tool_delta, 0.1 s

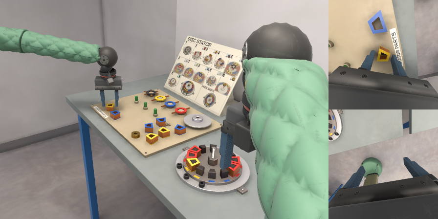R 150 313 382, 0 100 0, 57 0 -82, 110. L -230 542 1165, 0 100 0, -100 0 -5, 46. Camera 1437, 1 44 90, 100 -2 0

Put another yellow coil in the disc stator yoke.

R500500500500500500500 L499500512500500500500
